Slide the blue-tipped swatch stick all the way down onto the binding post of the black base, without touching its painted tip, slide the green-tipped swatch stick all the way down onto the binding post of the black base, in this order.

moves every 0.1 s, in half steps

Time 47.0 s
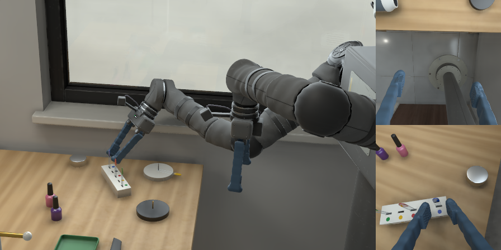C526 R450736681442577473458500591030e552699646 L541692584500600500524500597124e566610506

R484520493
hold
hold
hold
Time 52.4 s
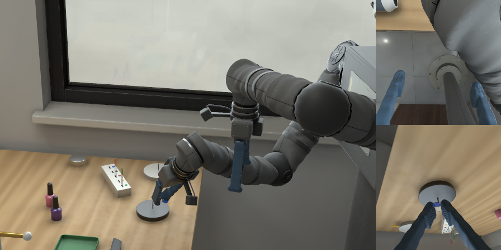C526 R490735621466584543418496442010e573717638 L541692584500600500524500597124e566610506

R500514500508494498500
hold
hold
hold
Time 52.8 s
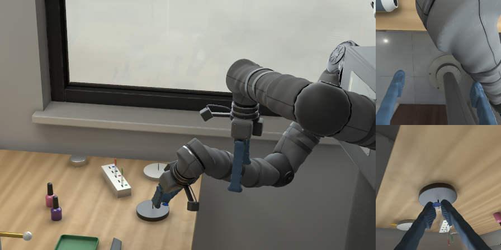C526 R490737621465581546421500439010e574717638 L541692584500600500524500597124e566610506

R500502500
R500504500
R500508500
R500508500
hold
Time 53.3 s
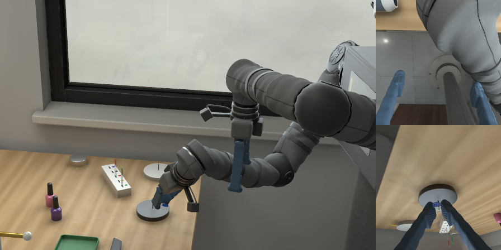C526 R490738621464581546421500439010e574718638 L541692584500600500524500597124e566610506

R500504502
R500502500
R500502500
R500502498
hold
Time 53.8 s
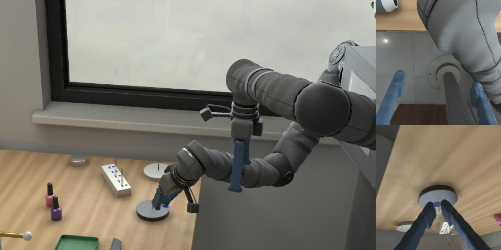C526 R490738621465581546421500439010e574718639 L541692584500600500524500597124e566610506

R502502500
R502502502
R500502502
R498502502
R498506500
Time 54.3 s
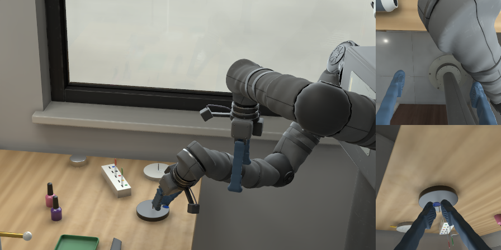C526 R490739621464581546421500439010e574718639 L541692584500600500524500597124e566610506

R500508500
hold
hold
hold
